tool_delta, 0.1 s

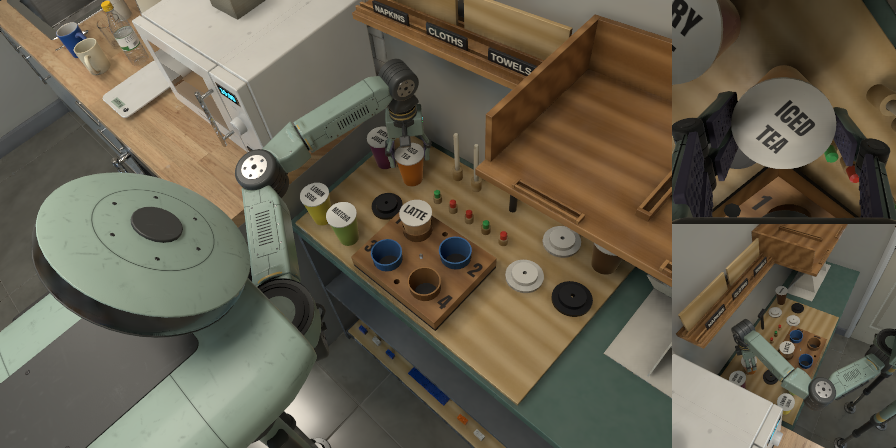R -28 1022 934, 0 100 0, 100 0 -4, 72. Base. Camera 1128, -17 79 58, 98 21 0

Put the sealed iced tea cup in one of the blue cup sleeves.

R499501493500500500491
